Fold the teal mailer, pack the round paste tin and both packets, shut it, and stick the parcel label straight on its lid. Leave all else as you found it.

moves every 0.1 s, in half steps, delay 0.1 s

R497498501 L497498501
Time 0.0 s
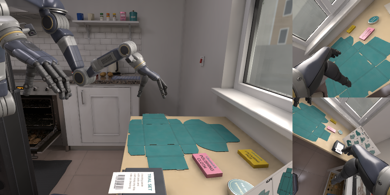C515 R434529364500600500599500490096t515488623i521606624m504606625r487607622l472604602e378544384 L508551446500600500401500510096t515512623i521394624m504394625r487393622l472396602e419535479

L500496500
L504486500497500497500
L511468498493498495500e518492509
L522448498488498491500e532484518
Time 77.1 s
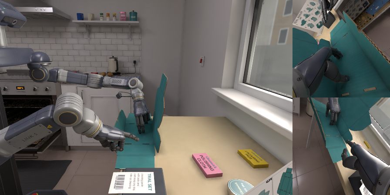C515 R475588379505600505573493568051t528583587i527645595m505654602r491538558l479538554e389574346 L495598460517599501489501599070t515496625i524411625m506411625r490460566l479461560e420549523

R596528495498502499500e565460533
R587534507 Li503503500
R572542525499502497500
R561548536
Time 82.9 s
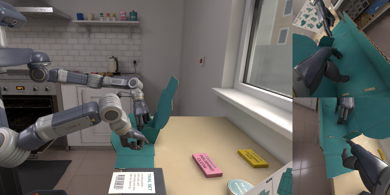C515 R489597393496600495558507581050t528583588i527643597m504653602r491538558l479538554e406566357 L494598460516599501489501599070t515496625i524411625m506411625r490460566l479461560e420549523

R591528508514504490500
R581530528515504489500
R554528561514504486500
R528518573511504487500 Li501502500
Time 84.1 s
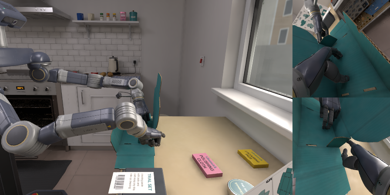C515 R503599405506599508561490579050t528583587i526643597m504653602r491538558l479538554e412565366 L494598460516599501489501599070t515496625i523411625m506411625r490460566l479461560e420549523

R507508503
R507508503i500500501
R508508501i499499501
R504508491
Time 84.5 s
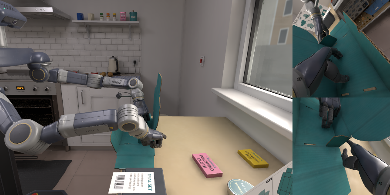C515 R505601405506599508561490579051t528583588i528644596m504653602r491538558l479538554e413565367 L494598460516599501489501599070t515496625i524411625m506411625r490460566l479461560e420549523

R495508462
R483506438 Li502503501
R463502435
R445498443
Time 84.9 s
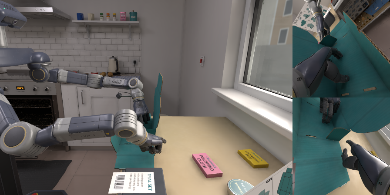C515 R503602396507599508561490579050t528583587i527643597m504653602r491538558l479538554e411565365 L494598460516599501489501599070t515496625i524411626m506411625r490460566l479461560e420549523

R439496447e449530453
R434496454e448528457
R419494472497498503500e444530462
R405492486493496506500
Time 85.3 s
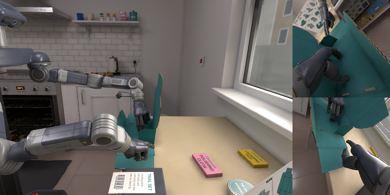C515 R489601385507599508561490579050t528583587i527643597m504653602r491538558l479538554e400573355 L494598460516599501489501599070t515496625i524411626m506411625r490460566l479461560e420549523

R401492491493498508500
R400492488493498508500
R402490482491496507500 Li501502500
R402492482490496509500e445518482
